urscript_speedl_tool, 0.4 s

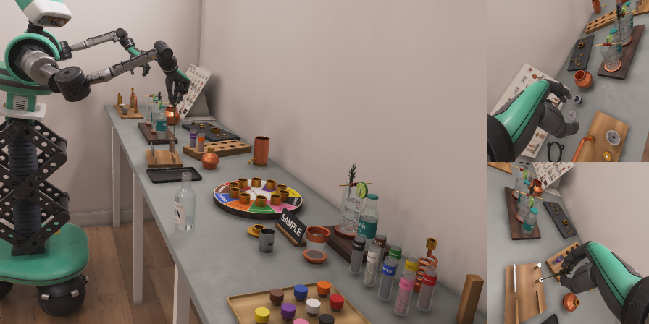R -244 328 1764, 1 100 0, 42 0 91, 14, tips 15 32 124, 24 60 125, 6 61 125, -10 41 59, -22 41 53. L -535 325 2458, 1 100 -1, -97 1 26, 52, tips 15 -13 124, 24 -80 125, 6 -80 125, -10 -40 66, -21 -39 59. Base. Camera 568, 2 30 95, 100 -7 0

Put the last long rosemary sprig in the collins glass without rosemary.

speedl(in_tool([0.091, 0.104, -0.102, -0.01, 0.02, -0.02]), a=5) # right
rq_move(254) # right
set_thumb([0.000, 0.000, 0.000]) # right
set_index([0.000, 0.000, 0.000]) # right
set_middle([0.000, 0.000, 0.000]) # right
set_ring([0.000, 0.000, 0.000]) # right
set_little([0.000, 0.000, 0.000]) # right
speedl(in_tool([0.000, 0.000, 0.000, 0.00, 0.00, 0.00]), a=5) # left
rq_move(117) # left
set_thumb([0.000, 0.000, 0.000]) # left
set_index([0.000, 0.000, 0.000]) # left
set_middle([0.000, 0.000, 0.000]) # left
set_ring([0.000, 0.000, 0.000]) # left
set_little([0.000, 0.000, 0.000]) # left
set_base([0.000, 0.000, 0.000])
